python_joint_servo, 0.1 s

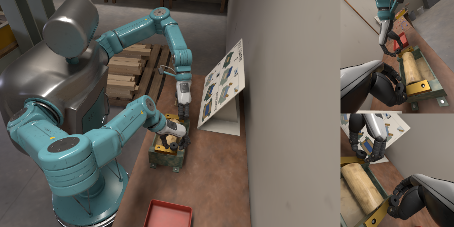R joints 133 36 -113 126 66 -63 84, 506 -92 118, 0 0 -100, 97 26 0, 33, tips 15 23 124, 24 71 125, 6 71 125. L joints 126 42 -109 112 104 -43 -2, 505 82 120, -1 0 -100, -38 93 0, 34, tips 15 -22 124, 23 -71 125, 7 -71 125. Torso joints 166. Base. Camera 581 -613 767, -13 72 -68, 98 19 2
right.servo_j([2.315, 0.629, -1.979, 2.200, 1.148, -1.094, 1.458])
right.gripper.move(0.033)
right.move_thumb(0.015, 0.023, 0.124)
right.move_index(0.024, 0.071, 0.125)
right.move_middle(0.006, 0.071, 0.125)
left.servo_j([2.193, 0.741, -1.898, 1.957, 1.812, -0.759, -0.042])
left.gripper.move(0.034)
left.move_thumb(0.015, -0.022, 0.124)
left.move_index(0.023, -0.071, 0.125)
left.move_middle(0.007, -0.071, 0.125)
torso.move(0.166)
base.move(0.000, 0.000, 0.000)

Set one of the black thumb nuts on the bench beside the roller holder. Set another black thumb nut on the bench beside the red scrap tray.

right.servo_j([2.313, 0.476, -1.961, 2.159, 1.196, -1.358, 1.884])
left.servo_j([1.983, 0.703, -1.662, 1.759, 2.060, -1.018, -0.651])
left.move_thumb(0.015, -0.023, 0.124)
left.move_index(0.024, -0.071, 0.125)
torso.move(0.167)
